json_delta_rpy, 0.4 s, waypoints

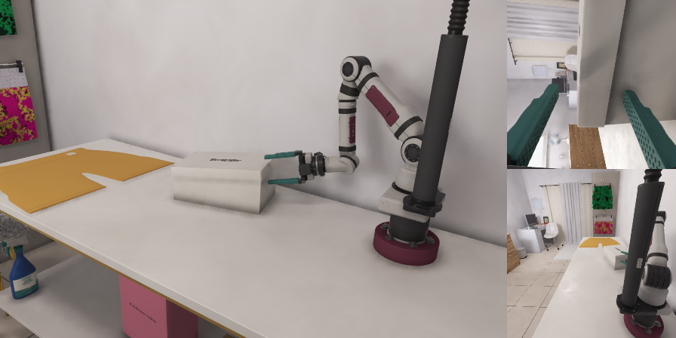R 441 15 900, 91 36 -20, -19 -5 -98, 72. Camera -194 1089 1342, 51 -79 -33, -83 -56 4

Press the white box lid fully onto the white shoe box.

{"arm": {"position": {"x": 14.0, "y": -34.1, "z": -13.4}, "rotation": {"roll": -2.3, "pitch": 8.1, "yaw": 0.1}, "grip": 1.00}}
